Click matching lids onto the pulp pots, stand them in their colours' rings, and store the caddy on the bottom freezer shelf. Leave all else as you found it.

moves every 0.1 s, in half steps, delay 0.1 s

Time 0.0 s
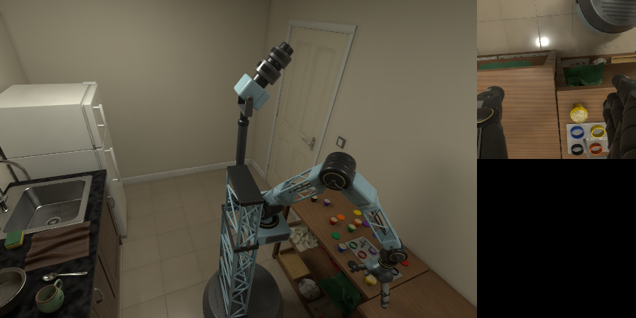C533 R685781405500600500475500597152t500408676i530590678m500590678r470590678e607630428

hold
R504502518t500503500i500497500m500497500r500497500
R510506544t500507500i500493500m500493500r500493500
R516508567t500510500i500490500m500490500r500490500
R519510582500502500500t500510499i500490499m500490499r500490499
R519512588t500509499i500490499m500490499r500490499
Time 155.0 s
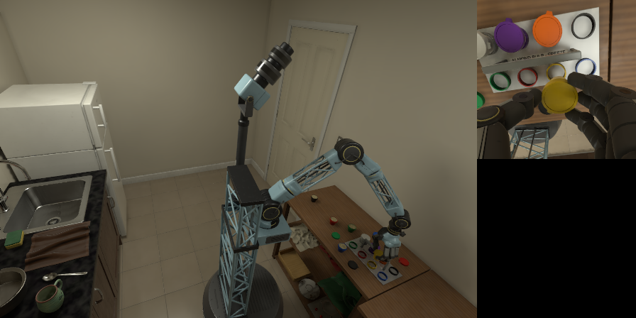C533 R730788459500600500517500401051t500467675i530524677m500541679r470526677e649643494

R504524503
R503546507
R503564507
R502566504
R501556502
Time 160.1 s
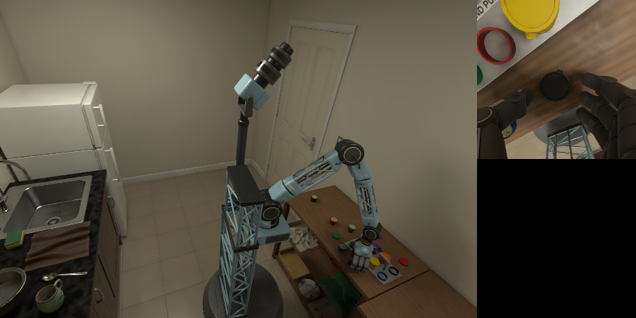C533 R701813459499600500473500404067t500454676i530544678m500544678r470544678e651646495

R500522500
hold
hold
hold
Rt500503500i500497500m500497500r500497500
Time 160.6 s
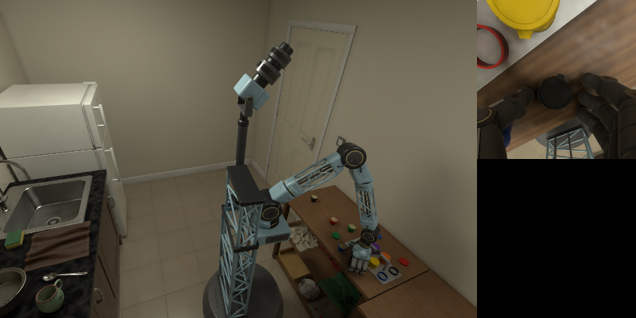C533 R701818459500600499473499404068t500453676i530545678m500544678r470544678e654649494

R500504500t500507500i500493500m500493500r500493500
Rt500510500i500490500m500490500r500490500
Rt500502500i500500501m500499500r500500501
Rt500505499i500499500m500498500r500499500
Rt500506499i500498500m500498500r500498500
hold
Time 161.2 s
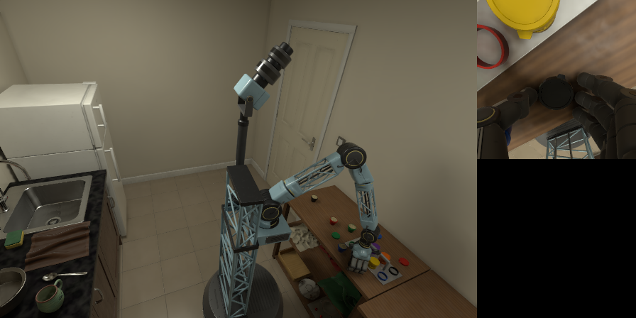C533 R701818459500600500473500404057t500459676i530539678m500539678r470538678e654649493

hold
Rt500503500i500498500m500497500r500498500
Ri500497500r500497500
R500500500t500503500m500496500
R500476500
R500448504t500503500i500498500m500495500
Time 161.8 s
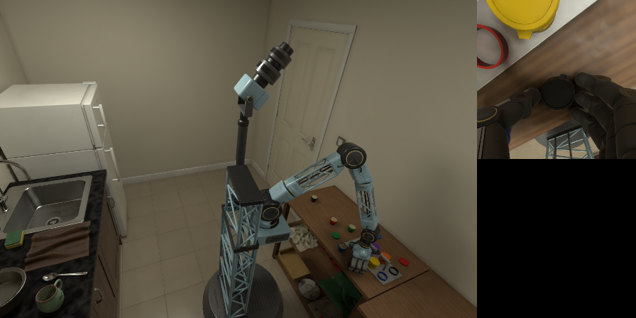C533 R701818459499600500473499404052t500463675i530535678m500538678r470535678e654649494

R498424519500492500500t500504500r500499500
R495420542500480500500
R490446573500464500500i500499500m500495499r500498500
R487476599500452500500t500504499i500498500m500494499
R487494612500446500500
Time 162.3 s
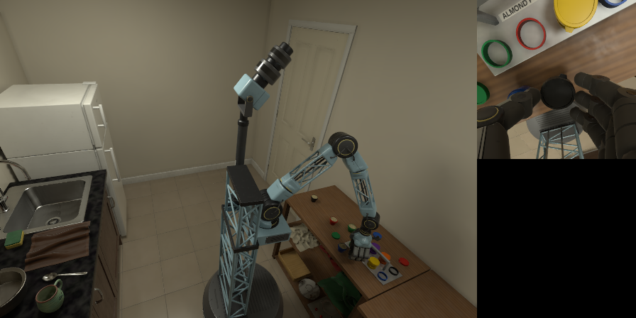C533 R699802470500600500492500400051t500464676i530534678m500538678r470533678e642637500

R488496614500446500500r500499500
R487494612501446502500t500504499m500493499
R485496613501446502500
R487496612501446502500
R487496612500446500500
